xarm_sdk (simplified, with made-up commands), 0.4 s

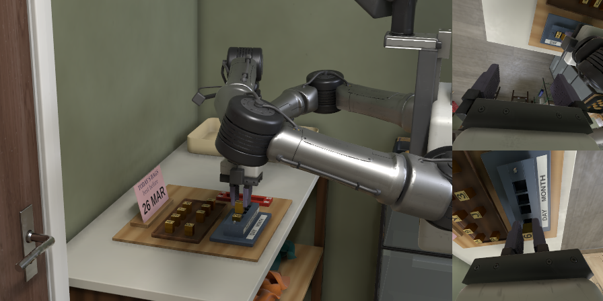R 518 -139 97, 0 0 -100, -100 2 0, 19. L 479 3 297, 0 0 -100, 0 -100 0, 94. Camera 91 1529 815, 25 -91 -32, -96 -27 1
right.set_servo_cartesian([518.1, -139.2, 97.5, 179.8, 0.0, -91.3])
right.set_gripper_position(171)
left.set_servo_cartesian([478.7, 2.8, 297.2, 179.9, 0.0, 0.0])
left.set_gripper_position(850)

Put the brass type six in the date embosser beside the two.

right.set_servo_cartesian([518.7, -139.6, 91.6, 179.8, 0.0, -91.3])
right.set_gripper_position(83)
left.set_servo_cartesian([478.9, 2.8, 297.3, 180.0, 0.0, 0.0])
